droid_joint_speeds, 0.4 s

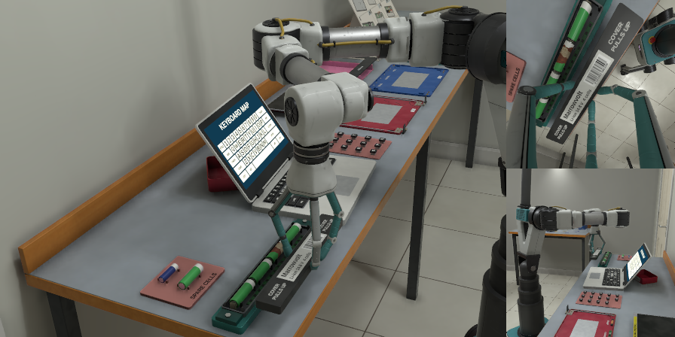R joints 97 33 -91 119 89 -89 -41, 524 -43 56, 1 -1 -100, -60 80 -1, 40, tips 0 -41 198, 15 12 196, -15 12 196. Torso joints 267. Base. Camera 1004 758 697, -38 -81 -44, -89 45 -5

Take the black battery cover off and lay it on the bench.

[-0.12, -0.01, -0.08, -0.01, -0.16, 0.08, 0.02, 0.86, 0.000, 0.000, 0.000, 0.000, 0.000, 0.000, 0.000, 0.000, 0.000, 0.000, 0.000, 0.000, 0.000]
